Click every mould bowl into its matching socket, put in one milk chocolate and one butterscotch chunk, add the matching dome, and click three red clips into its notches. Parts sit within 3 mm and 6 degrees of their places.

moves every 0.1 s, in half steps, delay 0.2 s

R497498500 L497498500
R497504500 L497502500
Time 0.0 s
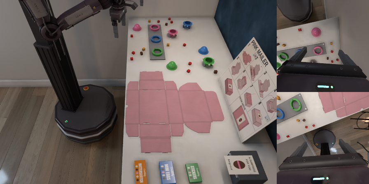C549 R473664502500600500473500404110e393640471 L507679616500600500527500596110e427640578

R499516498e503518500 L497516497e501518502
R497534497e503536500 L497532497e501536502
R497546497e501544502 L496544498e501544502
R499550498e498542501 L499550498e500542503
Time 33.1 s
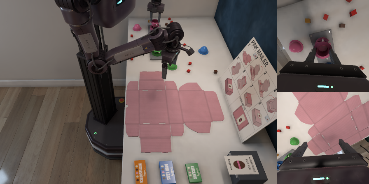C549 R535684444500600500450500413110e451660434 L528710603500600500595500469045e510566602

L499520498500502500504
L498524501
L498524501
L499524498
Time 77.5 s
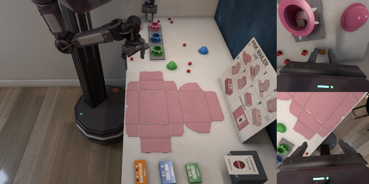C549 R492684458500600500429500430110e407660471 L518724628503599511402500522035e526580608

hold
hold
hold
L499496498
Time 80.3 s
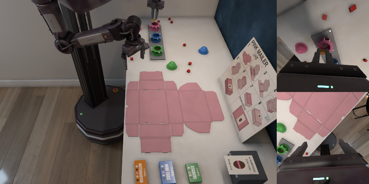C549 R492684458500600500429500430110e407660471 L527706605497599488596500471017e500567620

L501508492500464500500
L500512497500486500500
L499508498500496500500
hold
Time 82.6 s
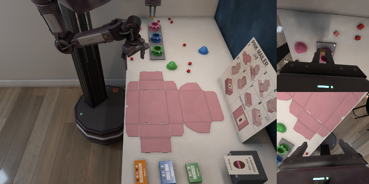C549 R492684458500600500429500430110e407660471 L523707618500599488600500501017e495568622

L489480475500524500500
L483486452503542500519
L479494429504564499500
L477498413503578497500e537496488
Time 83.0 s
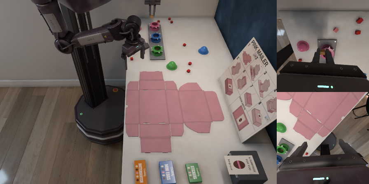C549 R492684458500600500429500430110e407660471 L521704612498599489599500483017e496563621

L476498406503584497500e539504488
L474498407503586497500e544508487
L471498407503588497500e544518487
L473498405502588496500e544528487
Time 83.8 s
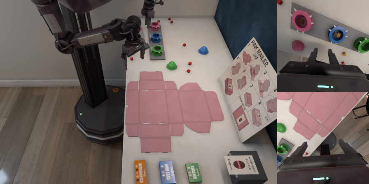C549 R492684458500600500429500430110e408660471 L511704571495600499510500401036e515571614

L476498406499584496500
L477500410499580496500
L480500423497568497500
L485506442497552497500
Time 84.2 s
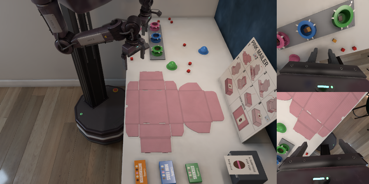C549 R492684458500600500429500430110e407660471 L506704551499600501448500415036e528585606

L490526469499528498500
L494544490500510500500
L496558498
L498558501
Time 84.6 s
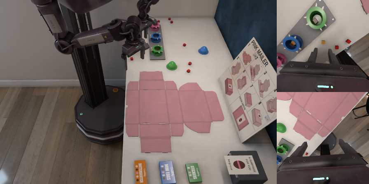C549 R492684458500600500429500430110e407660471 L505711543500600500428500431036e534595599

L498540501e510520481
L497520500
hold
hold
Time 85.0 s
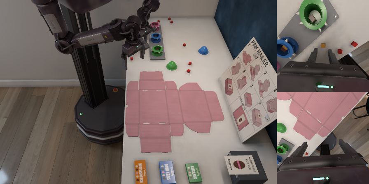C549 R492684458500600500429500430110e407660471 L505719543500600500428500430036e537601595

hold
hold
hold
L497502500
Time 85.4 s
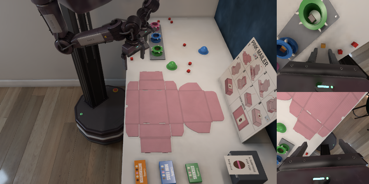C549 R492684458500600500429500430110e407660471 L505719543500600500428500430036e537601595

L497508500
L497514500
L497518500
L497516500
L497510500
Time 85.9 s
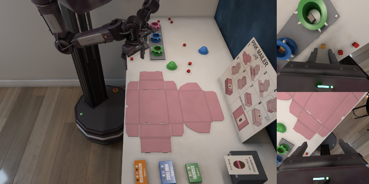C549 R492684458500600500429500430110e407660471 L505722543500600500428500430036e537603593

hold
L498500501500498500479
L497500500
hold
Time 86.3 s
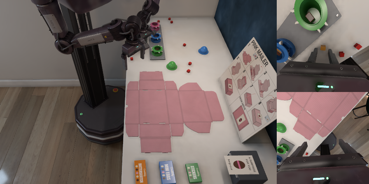C549 R492684458500600500429500430110e407660471 L504723543500600500429500430036e537603593

hold
hold
hold
L498498501
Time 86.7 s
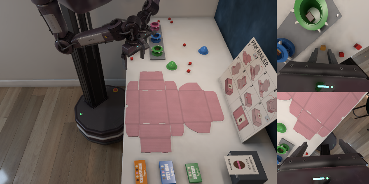C549 R492684458500600500429500430110e407660471 L504723542500600500429500430017e537604593

L498490501
L499476506499502498500
L506452523500510497500
L513432544500518500500
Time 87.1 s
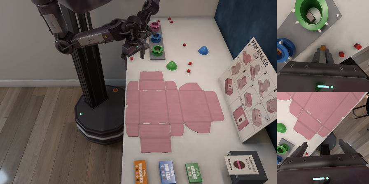C549 R492684458500600500429500430110e407660471 L505721543500600500428500430017e537602594

L523432572500526500500
L531444594500534500500
L536468605500538500500
L539488609500540500500
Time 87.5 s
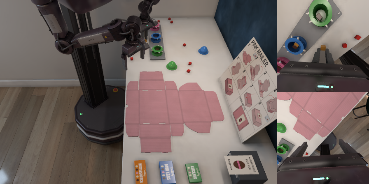C549 R492684458500600500429500430110e407660471 L509709555500600500418500442017e526582609

L540496610500540500500e453444518
L541498609500540500500e462452514
L540500607500540500500e475464505
L536500605502538499500e487474500
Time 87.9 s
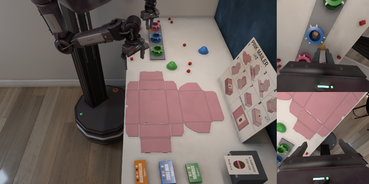C549 R492684458500600500429500430110e408660471 L520706582500600500404500472017e515567614

L529502588502532499500e496486498
L521504563500524500500e505496496
L511510535500514500500e506508498
L504514515
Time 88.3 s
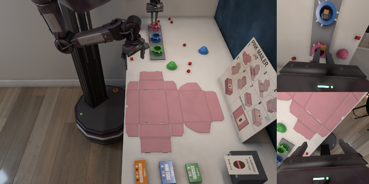C549 R492684458500600500429500430110e407660471 L526707599500600500400500494017e513564613

L500510503500502497500
hold
L494498499500500500500
hold
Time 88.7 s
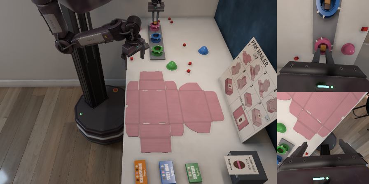C549 R492684458500600500429500430110e408660471 L528709603500600500400500499017e514565613

hold
L498500501
L498504501
L497510500
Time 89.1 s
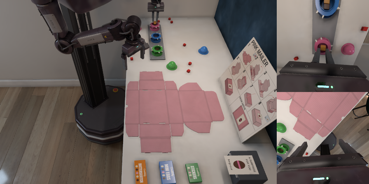C549 R492684458500600500429500430110e407660471 L528709603500600500400500499017e515565613

L499516498
L499522498
L497524500
L497522500
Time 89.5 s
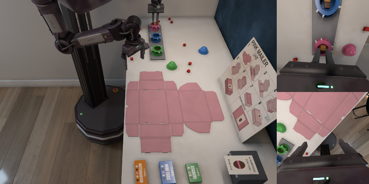C549 R492684458500600500429500430110e408660471 L528713603500600500400500499017e517569613

L497518500
L496512501
L497506500
hold
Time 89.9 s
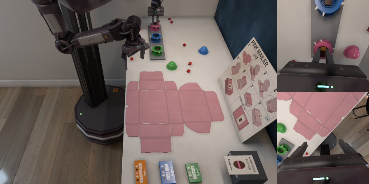C549 R492684458500600500429500430110e407660471 L528717603500600500400500499017e520573612

hold
hold
L497498500500500500503
hold
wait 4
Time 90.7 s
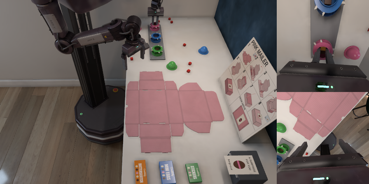C549 R492684458500600500429500430110e407660471 L528717603500600500400500499018e520573611

hold
hold
L497498500500500500496
hold
L497498500500500500496
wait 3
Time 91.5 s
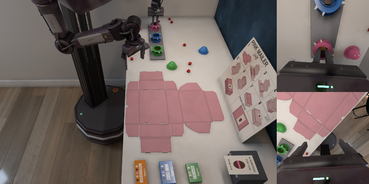C549 R492684458500600500429500430110e407660471 L528717603500600500400500499014e520573611

L498492501
L498480501
L495470509
L488466523
L480472548500500500521
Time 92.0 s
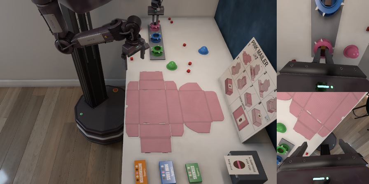C549 R492684458500600500429500430110e407660471 L528714603500600500400500499014e518569612

L469486578e485484504
L465498592
L468504587e510506497
L476514565e529524488
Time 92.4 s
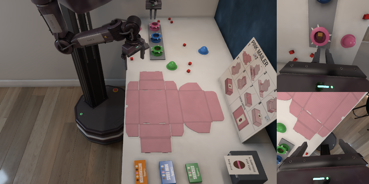C549 R492684458500600500429500430110e407660471 L522710619500600500400500499031e515565613

L487532534e540542485
L493538511e540552485
L497530503
L496518501
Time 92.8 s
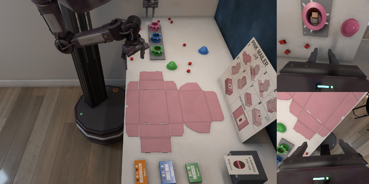C549 R492684458500600500429500430110e407660471 L519716628500600500400500499035e522573610

hold
L497500500
hold
hold
